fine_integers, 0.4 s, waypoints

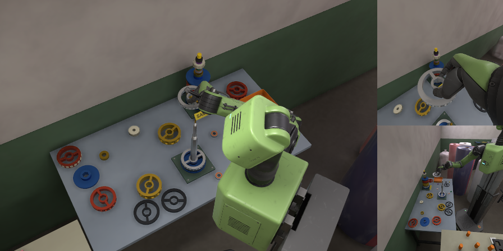R 453 -410 391, 54 0 -84, 4 -100 3, 19, tips 15 23 124, 16 70 125, 7 45 62, -10 43 56. Base. Camera -18 472 1590, 28 -51 -81, -86 -50 2
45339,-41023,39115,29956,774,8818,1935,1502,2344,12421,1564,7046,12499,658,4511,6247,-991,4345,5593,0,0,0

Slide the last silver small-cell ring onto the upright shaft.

40130,-34931,37779,30619,3618,8935,475,1901,4246,11921,1786,5185,11993,658,4517,6332,-990,4353,5594,2,0,-2
